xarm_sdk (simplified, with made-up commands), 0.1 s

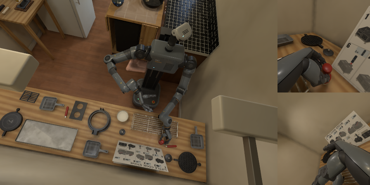R 495 -45 391, 3 100 -7, 97 -5 -22, 96, tips 17 -13 122, 29 106 123, 6 107 125, -18 107 121. L 730 155 54, 60 -37 -71, -47 -88 6, 24, tips 17 -25 123, 26 -69 125, 6 -64 125, -14 -43 57. Base. Camera 826 -205 1336, -38 3 -92, -18 98 11
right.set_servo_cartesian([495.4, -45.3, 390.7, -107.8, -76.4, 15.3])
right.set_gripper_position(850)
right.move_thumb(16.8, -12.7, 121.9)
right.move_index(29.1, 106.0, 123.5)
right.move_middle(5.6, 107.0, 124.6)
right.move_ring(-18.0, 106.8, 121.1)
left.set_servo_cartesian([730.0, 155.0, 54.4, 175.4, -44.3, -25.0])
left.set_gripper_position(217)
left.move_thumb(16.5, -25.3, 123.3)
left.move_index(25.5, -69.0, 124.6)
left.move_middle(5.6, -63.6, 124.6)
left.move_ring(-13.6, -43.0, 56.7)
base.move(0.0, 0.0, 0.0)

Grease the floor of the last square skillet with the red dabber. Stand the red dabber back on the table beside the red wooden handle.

right.set_servo_cartesian([495.1, -45.3, 390.9, -107.8, -76.4, 15.4])
left.set_servo_cartesian([729.4, 155.5, 50.8, 175.3, -44.3, -24.9])
left.set_gripper_position(85)
left.move_thumb(18.9, -38.4, 120.3)
left.move_index(24.6, -57.6, 121.6)
left.move_middle(5.6, -61.8, 123.6)
left.move_ring(-13.5, -43.1, 56.7)
